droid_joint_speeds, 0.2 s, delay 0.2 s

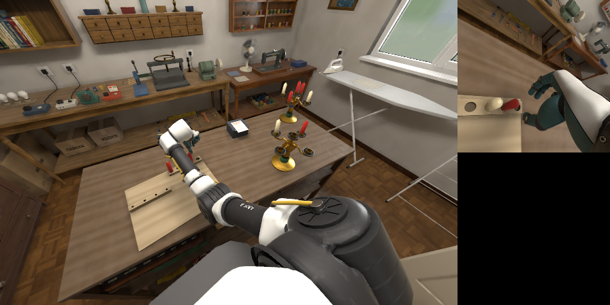R joints 41 -5 65 -27 -76 31, 636 -246 131, -4 -6 -100, 86 -50 0, 36, tips 15 21 125, 24 72 126, 6 72 125, -10 40 66, -21 39 59. Torso joints 442. Base. Head -37 46. Camera 57 -52 696, 55 -42 -72, -61 -79 0

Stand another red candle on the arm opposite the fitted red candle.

[0.01, 0.00, -0.01, 0.00, 0.01, 0.01, 0.63, 0.000, 0.000, 0.000, 0.000, 0.000, 0.000, 0.000, 0.000, 0.000, 0.000, 0.000, 0.000, 0.000, 0.000, 0.000, 0.000, 0.000, 0.000, 0.00, 0.00, 0.00]
